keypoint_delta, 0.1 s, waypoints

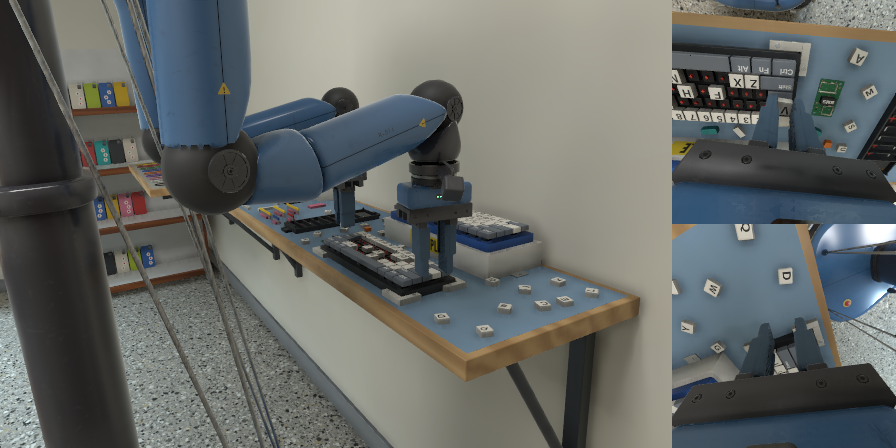R 129 253 681, -1 100 1, -97 0 -26, 27. L 4 254 975, 0 100 0, -35 -1 94, 18. Base. Camera 319, -1 26 97, 100 6 0

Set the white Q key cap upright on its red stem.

R530502441501500498501500497 L517500443502501493500500502 B499500500
